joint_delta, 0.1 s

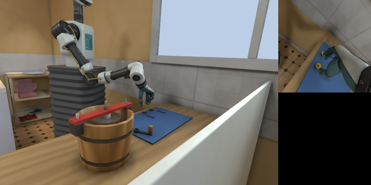R joints 29 -6 82 27 -94 -58, 530 -84 74, -1 0 -100, 40 92 -1, 40, tips 15 19 124, 24 75 125, 6 74 125, -10 40 66, -22 39 60. Torso joints 421. Base. Camera 763 -990 366, -28 93 -23, 95 30 4

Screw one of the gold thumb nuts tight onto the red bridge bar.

R500502499501501500499t500500500i500499499m500500500r500499500l500500500 B500499500
